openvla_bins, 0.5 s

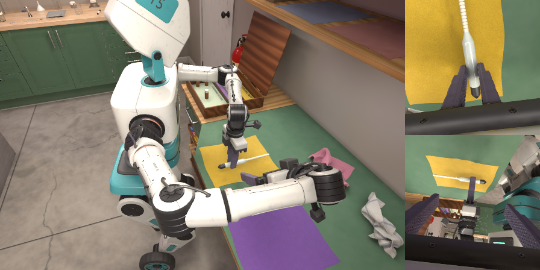R 189 109 734, -21 4 98, -95 20 -22, 128. L 124 118 1025, 1 76 65, 31 62 -72, 21. Base. Camera 812, -1 -75 -66

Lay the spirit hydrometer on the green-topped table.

128 128 128 128 128 128 255 128 133 132 128 128 128 37 128 128 128
